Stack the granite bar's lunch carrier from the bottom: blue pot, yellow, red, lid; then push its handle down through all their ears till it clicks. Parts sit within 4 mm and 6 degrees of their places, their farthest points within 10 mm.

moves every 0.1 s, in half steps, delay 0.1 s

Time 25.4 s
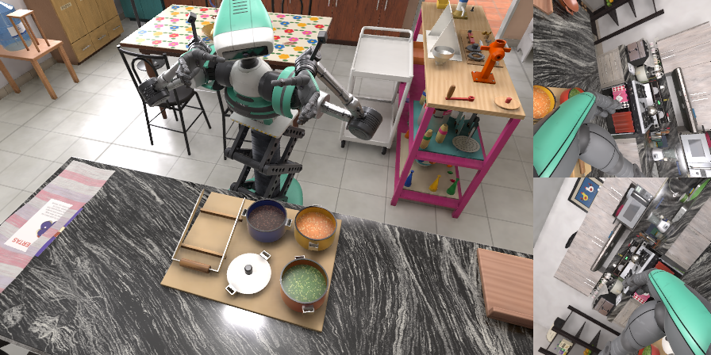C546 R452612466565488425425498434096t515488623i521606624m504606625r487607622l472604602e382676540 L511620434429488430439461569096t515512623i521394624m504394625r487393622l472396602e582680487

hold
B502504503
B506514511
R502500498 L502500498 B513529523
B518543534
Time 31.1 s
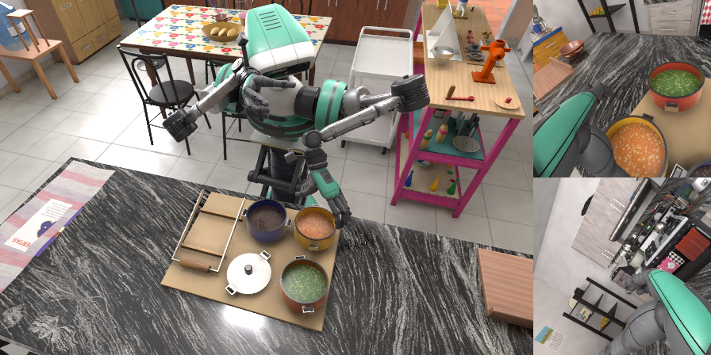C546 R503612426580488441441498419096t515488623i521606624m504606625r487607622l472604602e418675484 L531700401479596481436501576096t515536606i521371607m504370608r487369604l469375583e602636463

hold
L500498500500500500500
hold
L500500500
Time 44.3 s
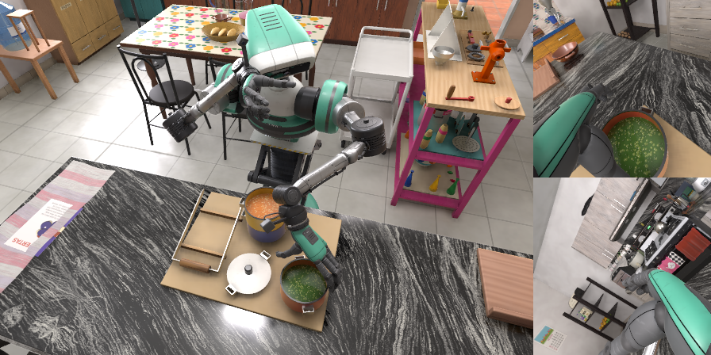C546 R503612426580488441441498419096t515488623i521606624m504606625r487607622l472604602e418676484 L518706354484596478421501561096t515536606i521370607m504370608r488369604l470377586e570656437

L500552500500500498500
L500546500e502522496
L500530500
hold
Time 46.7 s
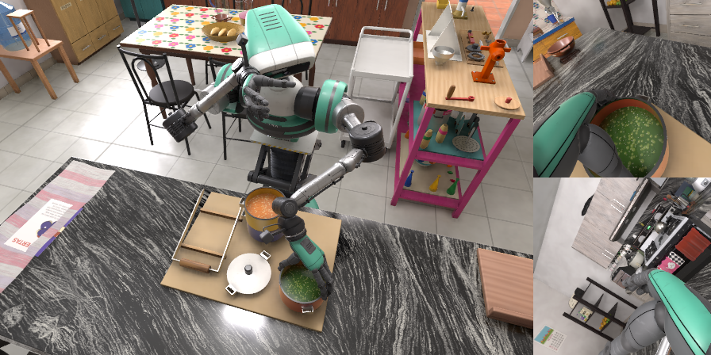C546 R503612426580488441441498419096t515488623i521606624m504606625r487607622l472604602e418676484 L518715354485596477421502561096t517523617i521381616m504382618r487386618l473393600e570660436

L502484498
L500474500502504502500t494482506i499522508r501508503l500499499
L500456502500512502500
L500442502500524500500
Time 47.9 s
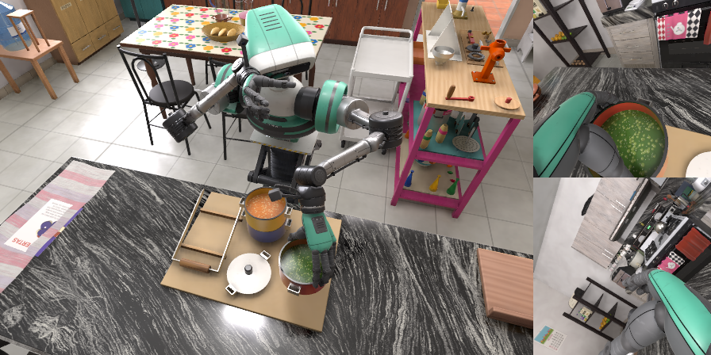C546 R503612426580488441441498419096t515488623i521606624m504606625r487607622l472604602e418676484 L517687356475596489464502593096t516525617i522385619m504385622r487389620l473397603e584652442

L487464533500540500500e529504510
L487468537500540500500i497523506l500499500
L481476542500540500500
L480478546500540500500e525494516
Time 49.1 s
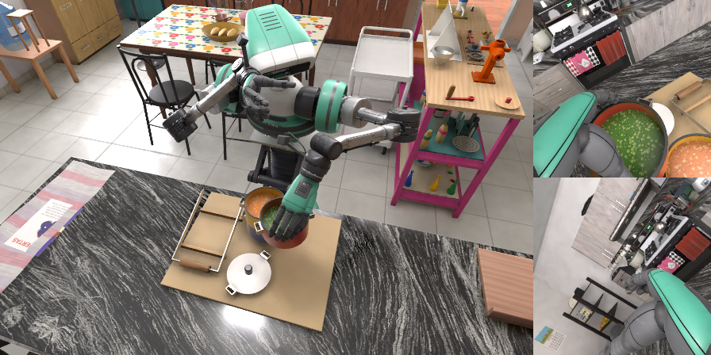C546 R503612426580488441441498419096t515488623i521606624m504606625r487607622l472604602e418676484 L504679386474596511546502589096t515525617i522385619m504385622r487389620l473396602e597653448

L473496562502538500500
L473496562502538500500
L471496563500540500500
L471496563500540500500
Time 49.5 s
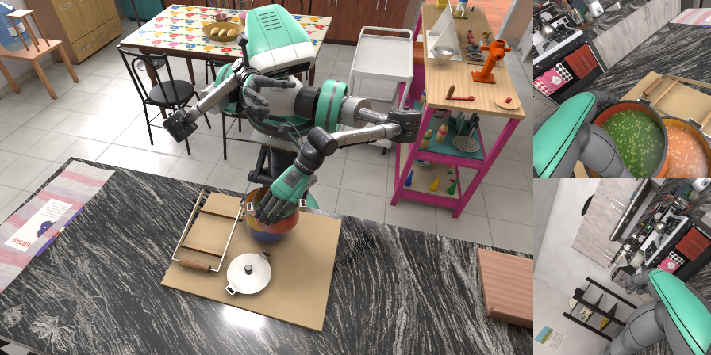C546 R503612426580488441441498419096t515488623i521606624m504606625r487607622l472604602e418676484 L498679399478596518568502573096t515525617i522385619m504385622r487389620l473396602e598654448

L473496558500538500500
L476496554500534500500t496474507i497523506m502518503r503513503l499500500
L481498542500526500500
L488498529500518500500
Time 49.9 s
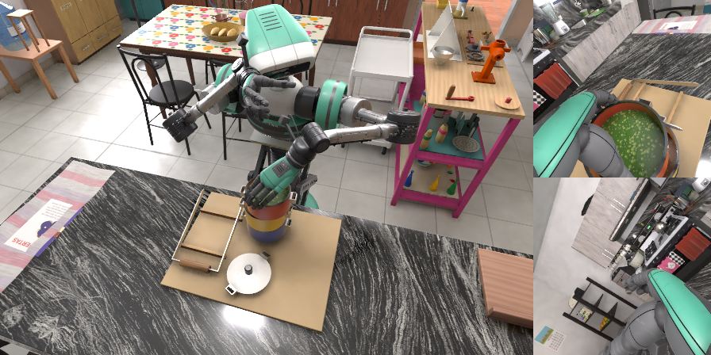C546 R503612426580488441441498419096t515488623i521606624m504606625r487607622l472604602e418676484 L494679409483596522583502555096t516525617i522385619m504385622r487389620l472396603e596654447

L493496515
L498494506
hold
L502496502500500500500r503514504l500499500
hold
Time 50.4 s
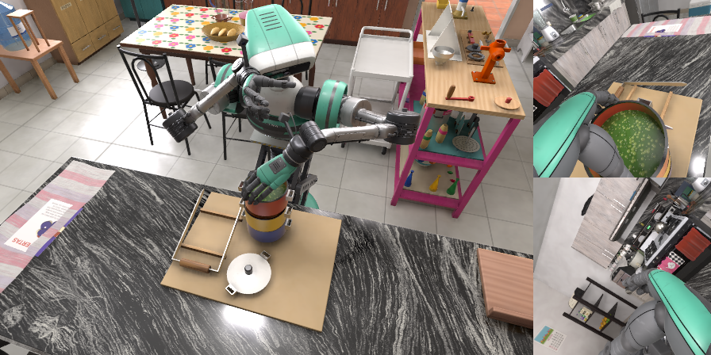C546 R503612426580488441441498419096t515488623i521606624m504606625r487607622l472604602e418676484 L493679411484596523585502552096t516525617i522385619m504385622r487389620l472396602e596654447

L498498500502500502500
L496502498r504516504
L496506498502498502500
L498512500502498502500
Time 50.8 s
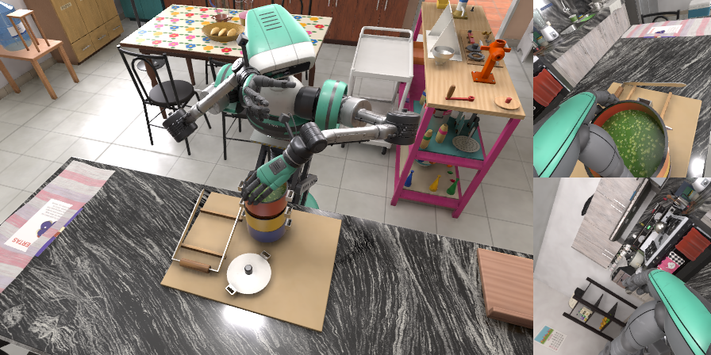C546 R503612426580488441441498419096t515488623i521606624m504606625r487607622l472604602e418676484 L492679411483596524585502552096t516525617i522385619m504385622r487389620l472397603e596655447

L500514502
L500512502
L500508502
hold
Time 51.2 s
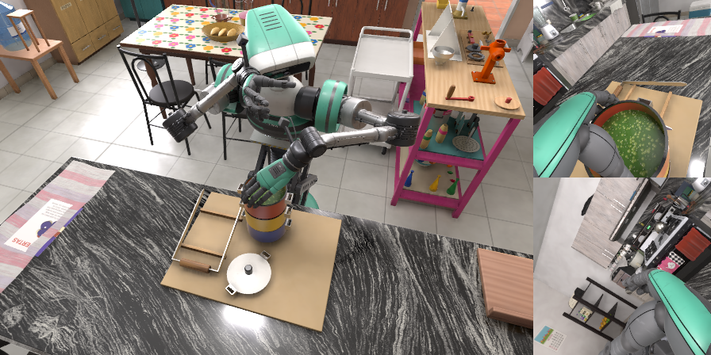C546 R503612426580488441441498419096t515488623i521606624m504606625r487607622l472604602e418676484 L492682411482595524585503553096t516526617i522385619m504386622r487389620l472397603e596656447

hold
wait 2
Lt498486505i498511504m501509502r502508502
Lt499500500i499500500m500500501r499500500l500499500
Lt500501499i500499499m500499499r500499500
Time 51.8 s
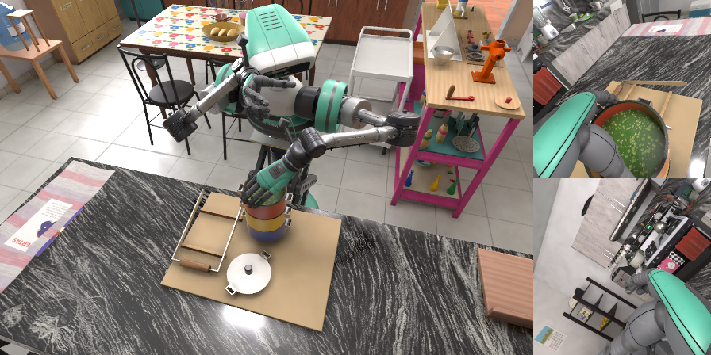C546 R503612426580488441441498419096t515488623i521606624m504606625r487607622l472604602e418676484 L492683411482595524585503553096t517526617i522384619m504385622r487389620l472397603e596656447

Lt499502498i500499499m500499498r500499499l500499499
Lt499502498i500499499m500499498r501499499l500498499
Lt499502498i500498498m500498498r501498498l500497498
Lt498505495i499493494m500492493r501490493l500489492
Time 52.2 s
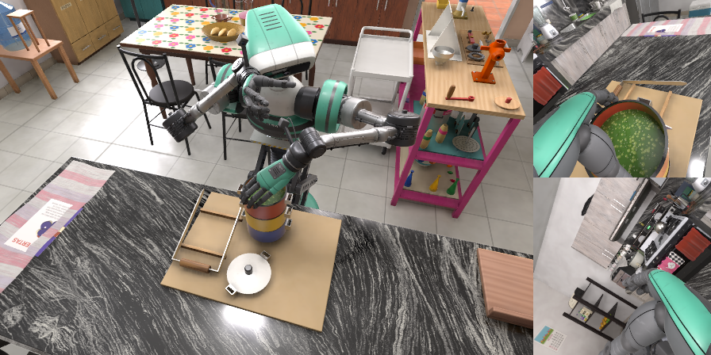C546 R503612426580488441441498419096t515488623i521606624m504606625r487607622l472604602e418676484 L492683411482595524585502553096t517529614i522382617m504382620r487387619l472394601e596656447

Lt497508491i499489491m500490491r500484487l499485487
Lt499506494i500490492m500490491r500488490l497483484
L500496500t500503496r500493493
L502482500t500501499i500498498r500496497
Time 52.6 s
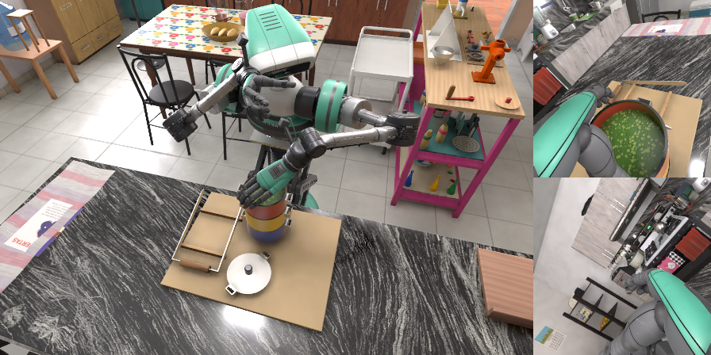C546 R503612426580488441441498419096t515488623i521606624m504606625r487607622l472604602e418676484 L492683411482595524585502553096t515536607i521371608m504371610r487372607l470378587e596656447

L508464499502498502500r500498498l500498498
L531452491507492507500l500499499
L561448481513484513500
L584448473520480518500
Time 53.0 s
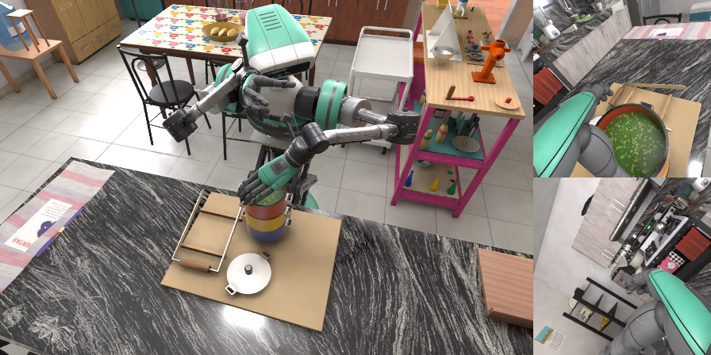C546 R502612426580487441441498419096t515488623i521606624m504606625r487607622l472604602e418676484 L496675410478594526583504556096t515537606i521370607m504370609r487369605l469375584e600655449

L594452470522476520500
L596454468524476520500
L594456470524476520500
L590460471524476520500
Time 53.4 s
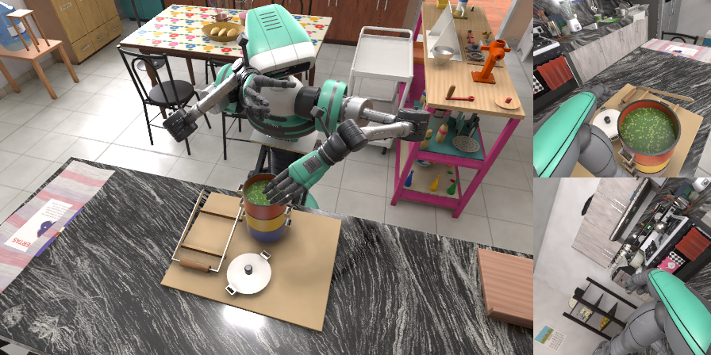C546 R503612426580488441441498419096t515488623i521606624m504606625r487607622l472604602e418676484 L514666404461585535572505569096t515537606i521370607m504370609r487369605l469375583e610659456

L586466473522476520500e532526525
L578478476522476518500
L565490481519478516500
L541506489515484513500
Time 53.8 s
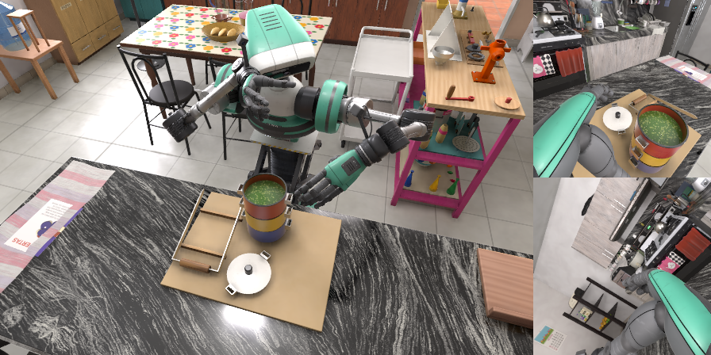C546 R503612426580488441441498419096t515488623i521606624m504606625r487607622l472604602e418676484 L530659399443573539558502581096t515537606i521370607m504370609r487369605l469375583e616664462

L520516494511490509500
L504516500
L500506500502498502500
hold
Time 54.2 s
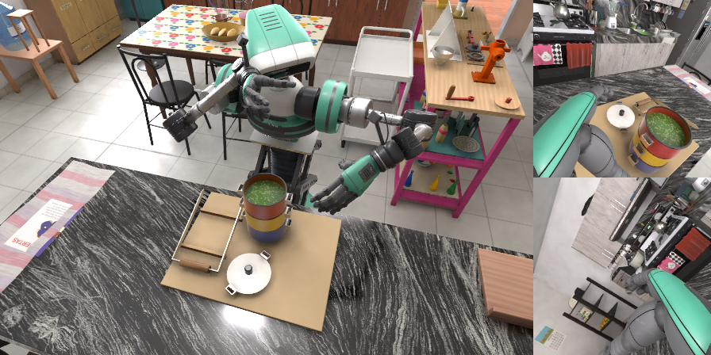C546 R503612426580488441441498419096t515488623i521606624m504606625r487607622l472604602e418676484 L533661398437567539553500585096t515537606i521370607m504370609r487369605l469375583e618666464

hold
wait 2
Ri501500500r500492501l500499501
Ri502500500m501500500r500462496l502480507
Rm502500500r502438471l505448498
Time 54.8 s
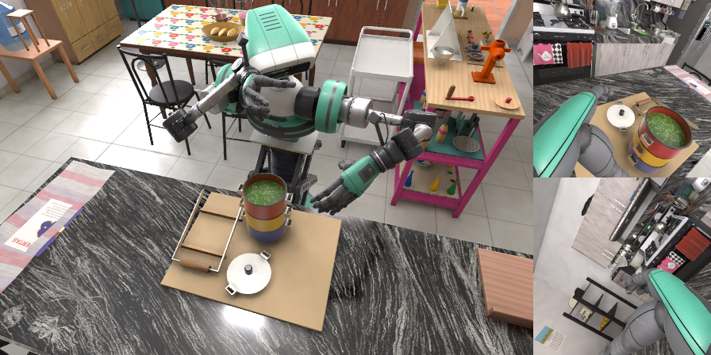C546 R503612426580488441441498419096t515488623i522605624m504606625r487600622l472603603e418676484 L533661398437567539553500585096t515537606i521370607m504370608r487369605l469375583e618666464

Ri502500500m502500500r503449450l507439471
Rr503477452l505461452
Rl502488465
Rr500500492l500501484
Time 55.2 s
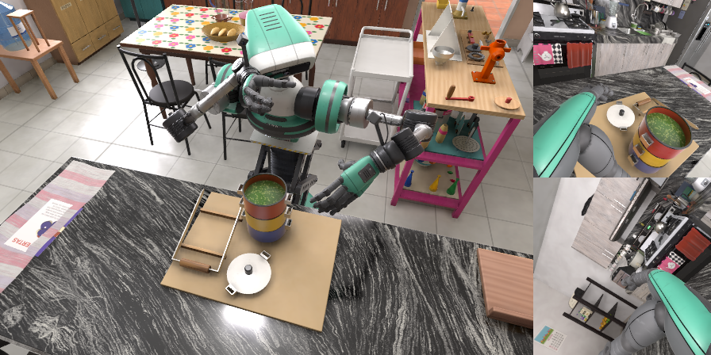C546 R503612426580488441441498419096t515488623i524605624m506606625r490540570l479537569e418676484 L533661398437567539553500585096t515537606i521370607m504370608r487369605l469375583e618666464

Rr500500498
R498508494500498504500t500505501i500491501m500494500l500501497
R491522483503496508500t500511501i500486501m500489500
R483544465507494515500t500511501i500487500m500488500
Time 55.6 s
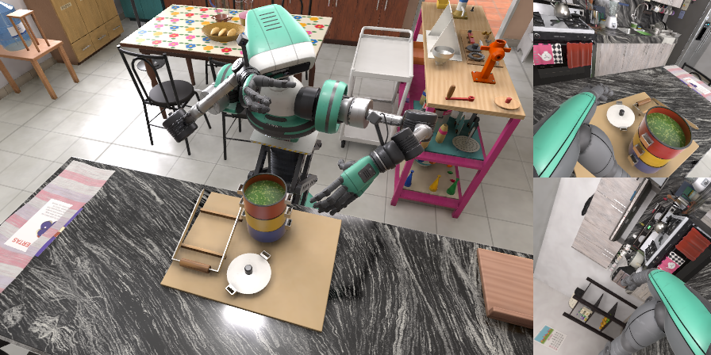C546 R503613426581489442441498419095t515491624i524599625m506603625r490540566l478539560e417677484 L533661398437567539553500585096t515537606i521370607m504370608r487369605l469375583e618666464

R476564450510492523500t500512500i500489500m500488500e472522520
R473580438510490529500t500512500i500488500m500488500e466520525
R470586432511488531500t500513500i500488500m500488500e468516525
R470590430513488531500t500512500i500490500m500488500e476512520
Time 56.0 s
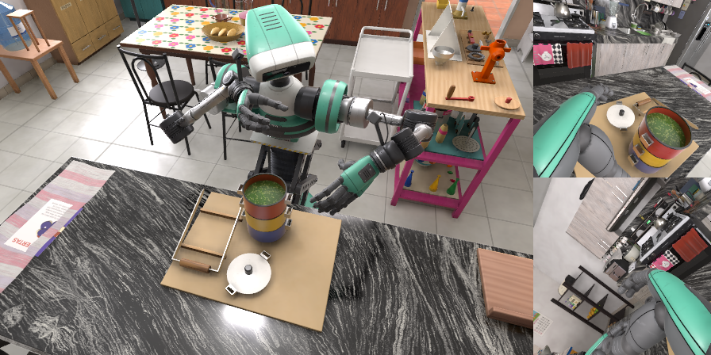C546 R498627415584506447447494415062t515507624i524582625m506586625r490540566l478539560e411681489 L533662398437567539553500585096t515537606i521370607m504370608r487369605l469375583e618666464

R472588430513488531500t500510500i500495500m500494500e483506515
R472588430513488533500t500503500i500497500m500495500
R472588430513488533500t500503500m500496500
R472590428513490533500i500497500m500498500
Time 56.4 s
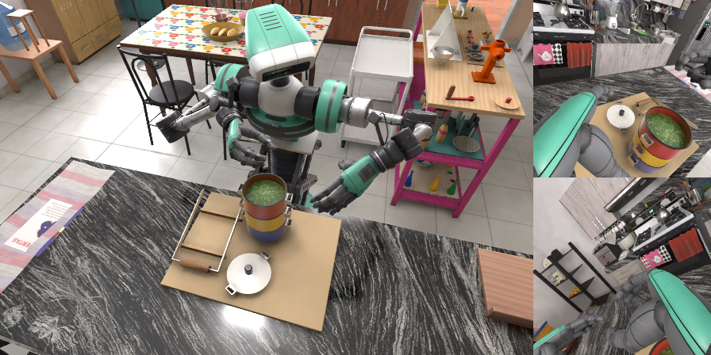C546 R493646401585530456456491410044t515517624i524575625m506577625r490540566l478539560e409682491 L533661398437567539553500585096t515537606i521370607m504370608r487369605l469375583e618666464

R474590428513490533500t501511498i499494499m500495498r500500498l501500498
R476590430513488533500t500502500i500499500m500498500r499500500l501500500
R476588430511488533500t500498500i500503500m500501500r500500501e524490480
R476588430511488533500r500500501l500500501
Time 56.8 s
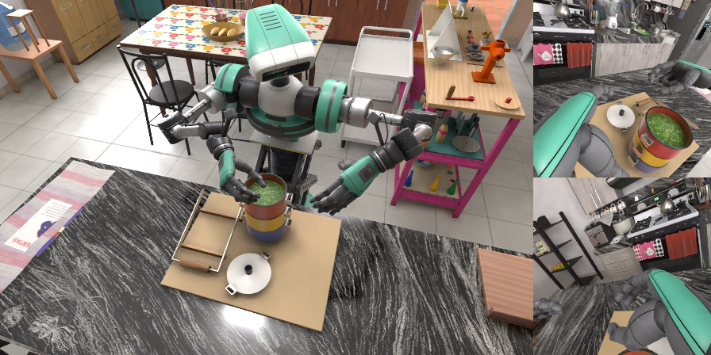C546 R487665387579552466466491406034t516523624i524571625m506573625r490540565l479539559e413681488 L533662398437567539553500585096t515537606i521370607m504370608r487369605l469375583e618666464

R474590432511490533500
R477592436513488533500
R479598439513488535500
R486598447511488535500
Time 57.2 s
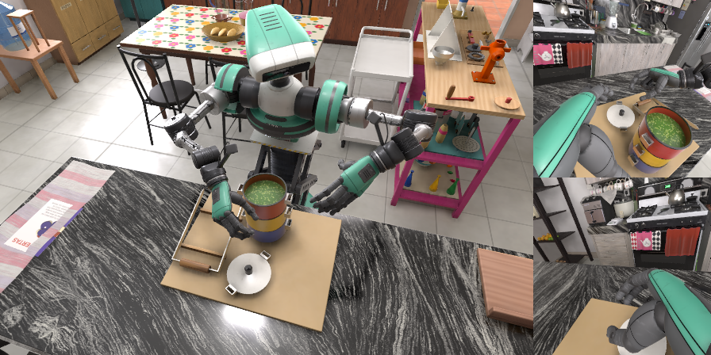C546 R482685374567571478476493403041t515519624i524575625m506575625r490540566l479539560e423680481 L533661398437567539553500585096t515537606i521370607m504370608r487369605l469375583e618666464

R491600459511490533500
R494588472510492527500
R497566486508494521500
R498540496503496514500
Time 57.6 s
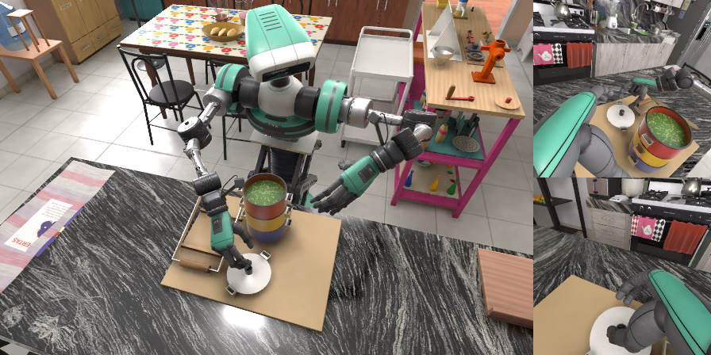C546 R479704367553584489485497401041t515519624i524575625m506575625r490540566l479539560e434681477 L533662398437567539553500585096t515537606i521370607m504370608r487369605l469375583e618666464

R500516500
hold
hold
hold
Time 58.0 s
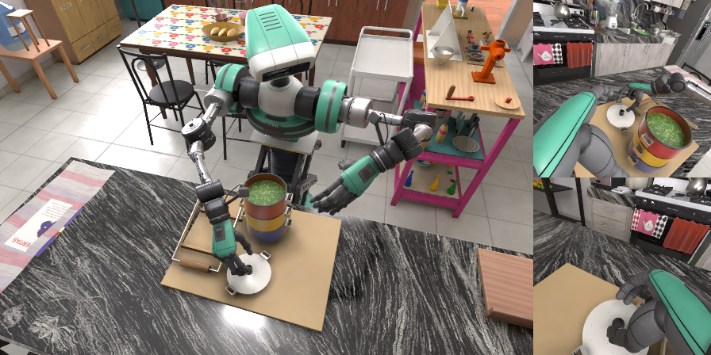C546 R479708367549587490486497401041t515519624i524575625m506575625r490540566l479539560e435682477 L533661398437567539553500585096t515537606i521370607m504370608r487369605l469375583e618666464

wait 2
R496512500500502500500
R494526500e492506503
R494540500
R496542500
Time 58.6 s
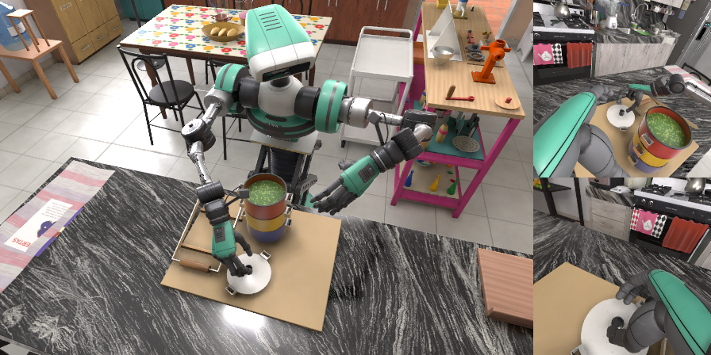C546 R478711367549587490485497401041t515519624i524575625m506575625r490540566l479539560e434683477 L533661398437567539553500585096t515537606i521370607m504370609r487369605l469375583e618666464

R498540502
R500530500500502500500
R500516500
hold
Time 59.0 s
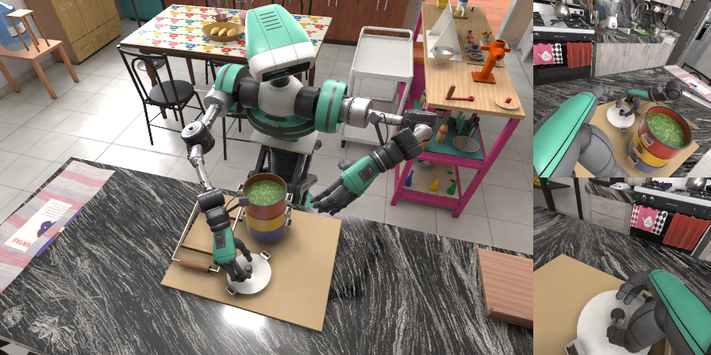C546 R478719367549587490485497401041t515519624i524575625m506575625r490540566l479539560e434686477 L533662398437567539553500585096t515537606i521370607m504370608r487369605l469375583e618666464

hold
Rt500505500i500495500m500496500
hold
Ri500495500m500496500
Rt500503500i500496500m500496500
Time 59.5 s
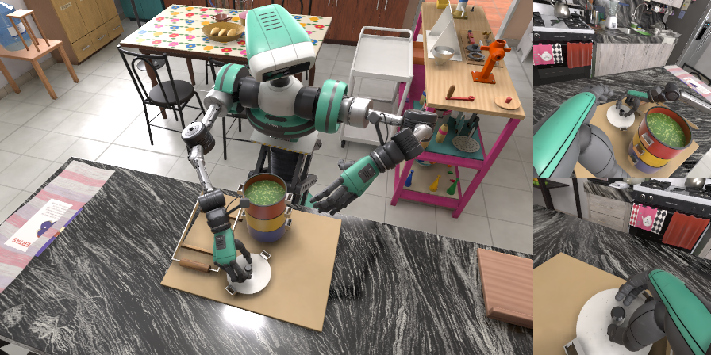C546 R478719367549587489484497401033t515523624i524570625m506571625r490540566l479539560e434686477 L533661398437567539553500585096t515537606i521370607m504370608r487369605l469375583e618666464

Rt500503500i500496500m500496500
Rt500503500i500495500m500496500
Rt500503500i500495500m500496500
Rt499503500i500495500m500496500
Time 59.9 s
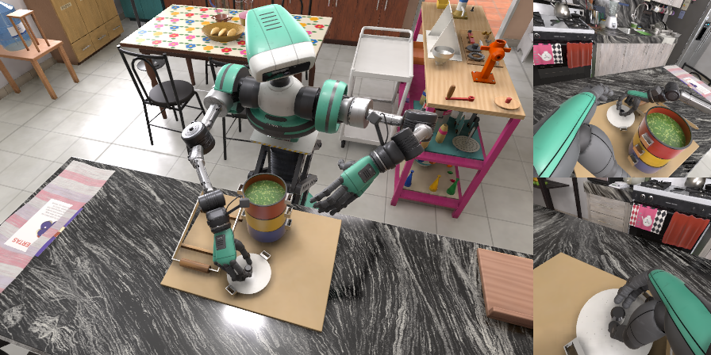C546 R478719367549587489484497401024t516526624i524565625m506567625r490540566l479539560e434686477 L533661398437567539553500585096t515537606i521370607m504370608r487369605l469375583e618666464

R500500502t499504500i500495500m500496500
Rt500504500i500495500m500496500
Rt500499500i500500499m500496500
Ri500501499m500498500
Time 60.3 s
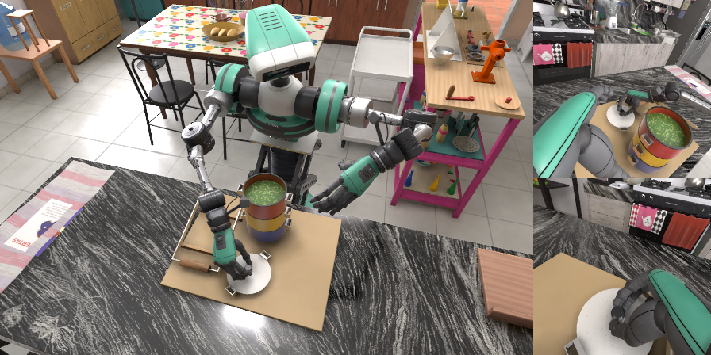C546 R478719367549587489484497401018t515528625i524561626m506562625r490540566l479539560e433686477 L533661398437567539553500585096t515537606i521370607m504370608r487369605l469375583e618666464

Rt500506499i499496499m500499499
R500500500t501512498i499494499m500498499r500500497l500500498
Rt501509498i499495499m500499499l501500497
Ri499495499m500498499r500500497
